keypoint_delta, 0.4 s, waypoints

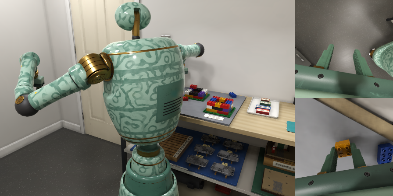R 257 509 1747, -1 100 0, 99 1 13, 30. L -618 404 1136, -18 97 19, 98 17 7, 45. Base. Camera 571, 0 35 94, 100 1 0

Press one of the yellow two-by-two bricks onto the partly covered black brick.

R569451409534501494467500504 L501500500499500500499499500 B500500501
